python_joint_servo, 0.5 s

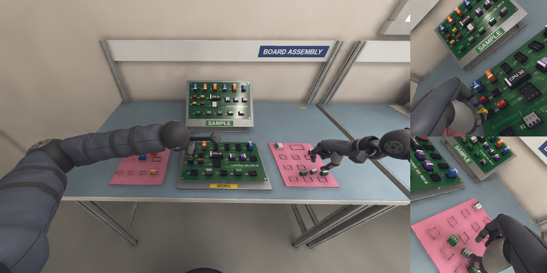R joints 68 76 -71 103 86 -51 -3, 534 -363 62, 0 0 -100, 88 47 0, 13, tips 15 27 124, 15 67 125, 6 43 74, -10 40 66, -22 39 60. L joints 72 39 -76 122 43 -96 82, 502 118 72, -1 0 -100, -99 -12 0, 0, tips 15 -37 124, 16 -55 126, 7 -45 63, -11 -43 56, -22 -42 51. Torso joints 662. Base. Camera 133 10 516, 73 10 -67, 13 -99 0
right.servo_j([1.180, 1.335, -1.240, 1.797, 1.503, -0.898, -0.048])
right.gripper.move(0.013)
right.move_thumb(0.015, 0.027, 0.124)
right.move_index(0.015, 0.067, 0.125)
right.move_middle(0.006, 0.043, 0.074)
right.move_ring(-0.010, 0.040, 0.066)
right.move_little(-0.022, 0.039, 0.060)
left.servo_j([1.258, 0.688, -1.325, 2.131, 0.744, -1.670, 1.427])
left.gripper.move(0.000)
left.move_thumb(0.015, -0.037, 0.124)
left.move_index(0.016, -0.055, 0.126)
left.move_middle(0.007, -0.045, 0.063)
left.move_ring(-0.011, -0.043, 0.056)
left.move_little(-0.022, -0.042, 0.051)
torso.move(0.662)
base.move(0.000, 0.000, 0.000)

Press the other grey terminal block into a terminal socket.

right.servo_j([1.165, 1.340, -1.247, 1.792, 1.498, -0.877, -0.048])
right.move_index(0.015, 0.066, 0.125)
right.move_middle(0.006, 0.044, 0.074)
right.move_little(-0.021, 0.039, 0.060)
left.servo_j([1.257, 0.683, -1.337, 2.126, 0.733, -1.666, 1.440])
left.move_thumb(0.017, -0.050, 0.120)
left.move_index(0.018, -0.042, 0.121)
left.move_ring(-0.011, -0.043, 0.055)
left.move_little(-0.022, -0.041, 0.051)
